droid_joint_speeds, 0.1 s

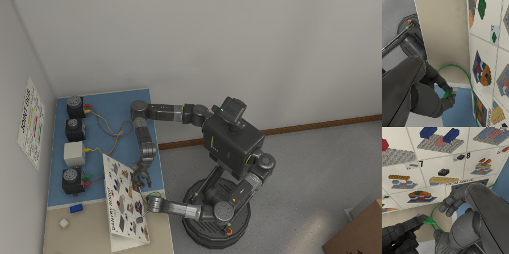R joints 99 49 -82 111 -96 91 -42, 478 -159 173, 10 61 -79, 35 -76 -55, 31, tips 15 24 124, 24 70 125, 6 70 125, -10 40 66, -21 39 60. L joints 89 6 -81 61 -72 86 -33, 505 -112 116, -15 -85 -50, 24 -52 82, 1, tips 16 -36 124, 16 -59 125, 7 -45 63, -10 -43 56, -22 -42 51. Torso joints 280. Base. Camera 884 498 1652, -45 -41 -79, -70 71 3

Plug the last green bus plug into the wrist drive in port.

[0.06, -0.22, -0.32, -0.17, -0.10, -0.14, -0.05, 0.68, 0.000, 0.000, 0.000, 0.000, 0.000, 0.000, 0.000, 0.000, 0.000, 0.000, 0.000, 0.000, 0.000, 0.000, 0.000, 0.03, 0.01, 0.01, 0.03, 0.01, 0.01, 0.03, 1.00, 0.000, 0.000, 0.000, 0.000, 0.000, 0.000, 0.000, 0.000, 0.000, 0.000, 0.000, 0.000, 0.000, 0.000, 0.000, -0.012, 0.000, 0.000, 0.00]
